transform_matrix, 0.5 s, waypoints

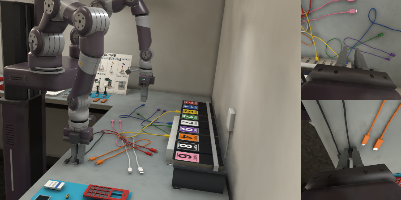R 228 -294 12, 0 0 -100, 100 -3 0, 15. L 386 189 138, 1 0 -100, 2 100 0, 25. Base. Camera 585 -1233 523, -11 96 -26, 99 14 8
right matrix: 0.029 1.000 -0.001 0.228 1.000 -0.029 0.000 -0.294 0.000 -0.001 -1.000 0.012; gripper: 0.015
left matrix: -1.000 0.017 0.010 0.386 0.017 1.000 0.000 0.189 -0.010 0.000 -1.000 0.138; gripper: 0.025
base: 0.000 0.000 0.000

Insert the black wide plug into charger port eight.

right matrix: -0.135 0.991 -0.003 0.240 0.991 0.135 0.000 -0.287 0.000 -0.003 -1.000 0.049; gripper: 0.000
left matrix: -1.000 0.017 0.011 0.386 0.017 1.000 0.000 0.189 -0.011 0.000 -1.000 0.138
